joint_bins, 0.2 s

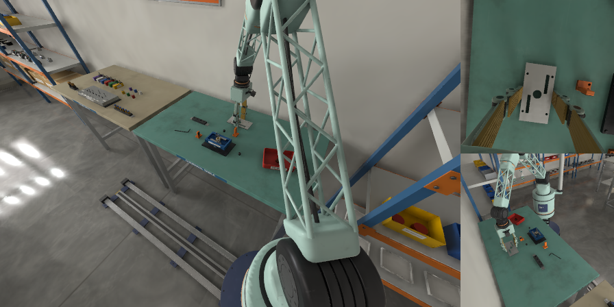R joints 13 49 89 0 42 -51, 874 -194 24, 0 0 -100, -61 79 0, 80. Torso joints 78. Base. Head -21 48. Camera 54 182 686, 63 -24 -74, -35 -94 0

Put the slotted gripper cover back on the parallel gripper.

128 128 128 128 128 128 104 128 128 128 128 128 128
